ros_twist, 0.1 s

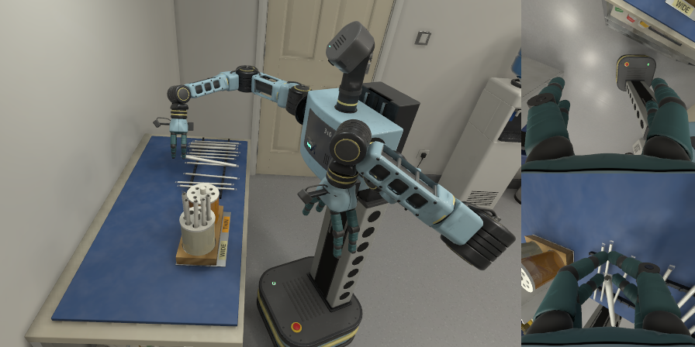R 517 -313 129, 16 42 -89, -18 -88 -44, 0, tips 18 -7 131, 19 7 131, -19 12 131, -19 -13 131. L 301 330 290, 0 0 -100, 0 -100 0, 112, tips 19 66 131, 19 -66 131, -19 -66 131, -19 66 131. Base. Camera 668 727 795, -35 -73 -58, -92 39 7

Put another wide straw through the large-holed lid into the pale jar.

right_twist: {linear: {x: -0.016, y: 0.161, z: 0.232}, angular: {x: 0.12, y: -0.84, z: 0.44}}
right_gripper: {position: 0.000}
right_thumb: {thumb_x: 0.000, thumb_y: 0.000, thumb_z: 0.000}
right_index: {index_x: 0.000, index_y: 0.000, index_z: 0.000}
right_middle: {middle_x: 0.000, middle_y: 0.000, middle_z: 0.000}
right_ring: {ring_x: 0.000, ring_y: 0.000, ring_z: 0.000}
left_twist: {linear: {x: 0.000, y: 0.000, z: 0.000}, angular: {x: 0.00, y: 0.00, z: 0.00}}
left_gripper: {position: 0.112}
left_thumb: {thumb_x: 0.000, thumb_y: 0.000, thumb_z: 0.000}
left_index: {index_x: 0.000, index_y: 0.000, index_z: 0.000}
left_middle: {middle_x: 0.000, middle_y: 0.000, middle_z: 0.000}
left_ring: {ring_x: 0.000, ring_y: 0.000, ring_z: 0.000}
cmd_vel: {linear: {x: 0.000, y: 0.000}, angular: {z: 0.00}}
